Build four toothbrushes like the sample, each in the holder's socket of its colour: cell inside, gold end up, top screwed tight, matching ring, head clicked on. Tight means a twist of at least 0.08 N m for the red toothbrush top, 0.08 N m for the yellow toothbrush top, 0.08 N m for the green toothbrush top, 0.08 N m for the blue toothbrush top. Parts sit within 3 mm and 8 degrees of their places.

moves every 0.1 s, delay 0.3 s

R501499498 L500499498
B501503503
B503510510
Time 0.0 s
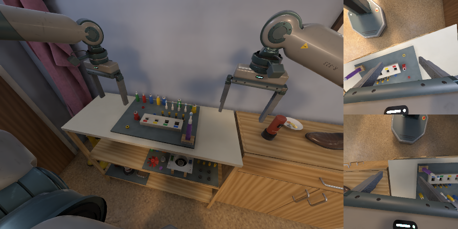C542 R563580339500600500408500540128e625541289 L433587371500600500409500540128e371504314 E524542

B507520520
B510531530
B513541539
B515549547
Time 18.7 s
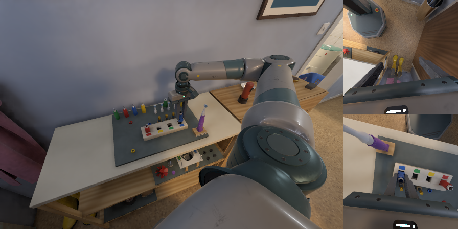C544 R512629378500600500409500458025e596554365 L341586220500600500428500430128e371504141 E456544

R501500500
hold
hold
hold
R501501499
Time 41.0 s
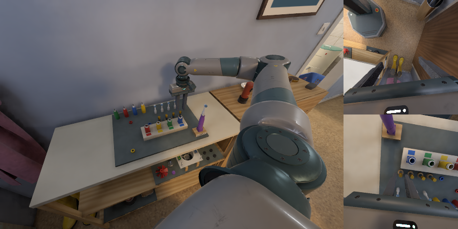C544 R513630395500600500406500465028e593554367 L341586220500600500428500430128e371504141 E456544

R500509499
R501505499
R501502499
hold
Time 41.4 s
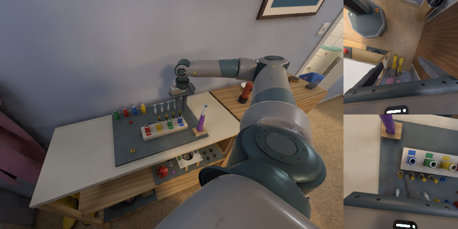C544 R513634395500600500406500465028e593555367 L341586220500600500428500430128e371504141 E456544

hold
R500499499500500500472
hold
hold
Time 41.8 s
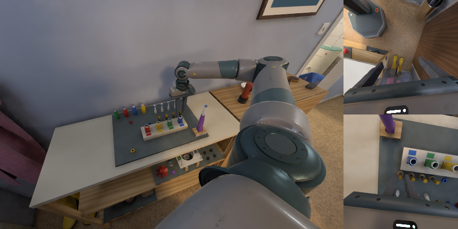C544 R513635394500600500406500465028e593555367 L341586220500600500428500430128e371504141 E456544

hold
R501498500
R501493500
R501486499
R500473496
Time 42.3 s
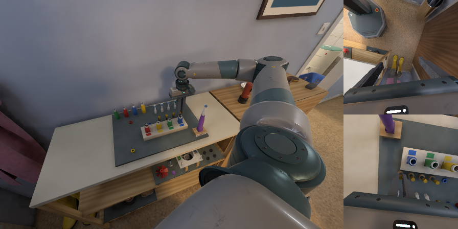C544 R513635394500600500406500465013e592555367 L341586220500600500428500430128e371504141 E456544

R500461491
R499453480e503487499
R499453470
R498461462
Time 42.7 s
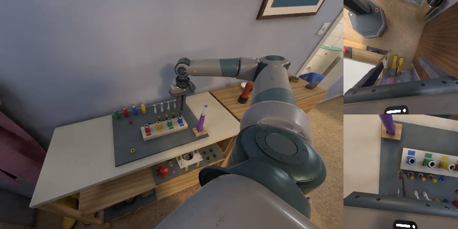C544 R513627393499600500406499465013e593554366 L341586220500600500428500430128e371504141 E456544

R499472461 L501500499
R499486469
R500497480
R500503490
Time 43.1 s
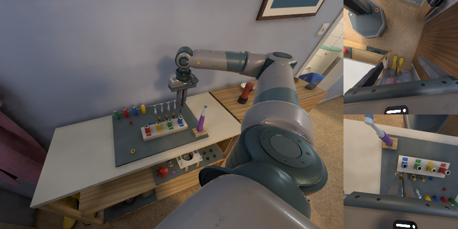C544 R512614383499600501406500465013e596551365 L341587220500600500428500430128e371504141 E456544

R500505495
hold
R501502499
R501501499
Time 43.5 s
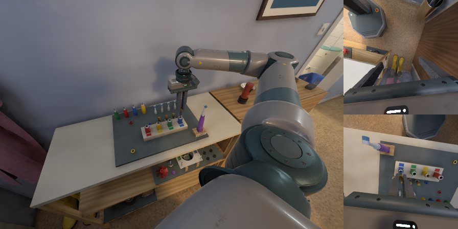C544 R512614378500600500406500465013e596551365 L341587220500600500428500430128e371504141 E456544

R501501499
hold
R500500500
hold
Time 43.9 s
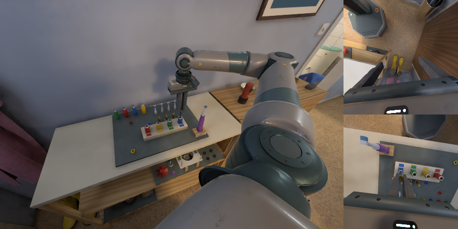C544 R512615377500600500406500465013e596551365 L341587220500600500428500430128e371504141 E456544

hold
hold
R501502499
R501504499
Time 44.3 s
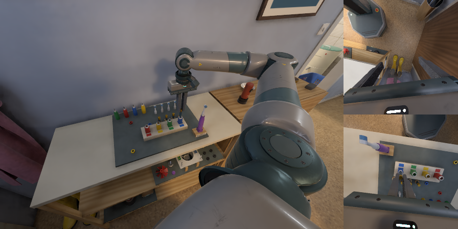C544 R512615378500600500406500465013e596551365 L341587220500600500428500430128e371504141 E456544

R501506499
R501505499
R501505499
R501504499
R501504499
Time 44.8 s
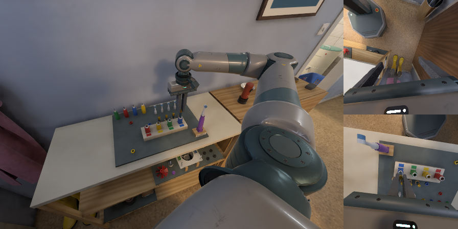C544 R512617378500600500406500465013e596552365 L341587220500600500428500430128e371504141 E456544

R500503499
hold
hold
hold
